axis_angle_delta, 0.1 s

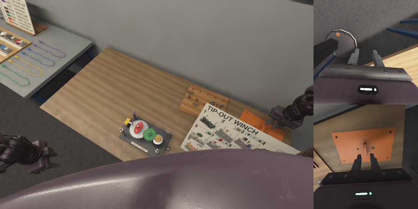R 280 -645 935, 0 0 -100, -77 -64 0, 26. L 287 417 961, 0 0 -100, 95 32 0, 41. Base. Head -10 60. Camera 119 -13 1614, 49 -9 -87, -17 -98 0

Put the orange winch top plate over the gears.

right position: 0.1 0.0 -0.5
left position: 0.0 0.0 0.0
base: 0.0 0.0 0.0
